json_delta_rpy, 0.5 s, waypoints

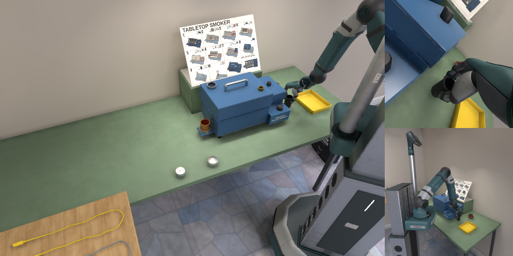R 378 374 74, 0 0 -100, 67 74 0, 32, tips 15 23 124, 24 70 126, 6 70 125. Base. Camera -875 424 960, 66 29 -69, 37 -93 -3

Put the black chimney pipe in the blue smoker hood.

{"arm": {"position": {"x": -3.9, "y": 7.1, "z": 120.6}, "rotation": {"roll": 0.1, "pitch": -0.1, "yaw": 1.0}, "grip": 0.18, "thumb": {"thumb_x": 3.0, "thumb_y": 30.5, "thumb_z": -10.0}, "index": {"index_x": -2.5, "index_y": -17.5, "index_z": -5.0}, "middle": {"middle_x": -0.2, "middle_y": -14.5, "middle_z": -5.0}}, "base": {"forward": -0.1, "left": 0.0, "turn_left": 0.0}}
